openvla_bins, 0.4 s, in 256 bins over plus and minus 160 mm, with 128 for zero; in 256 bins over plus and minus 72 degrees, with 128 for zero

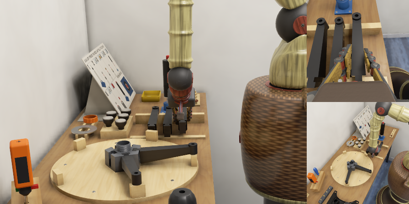R 110 56 1663, 9 48 87, 100 -2 -9, 28. Base. Camera 582, -4 -96 -28

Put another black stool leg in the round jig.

109 88 93 128 133 129 35 128 128 128
